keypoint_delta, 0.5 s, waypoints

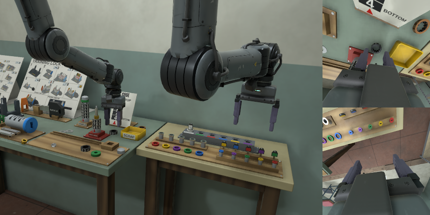R 300 250 754, 0 100 0, 90 0 -43, 94. L -194 392 1089, 0 100 0, 98 0 -20, 45. Base. Camera 1244, 1 27 96, 100 -5 0

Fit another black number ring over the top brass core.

R500500500 L500539500500499500500499500 B500500500
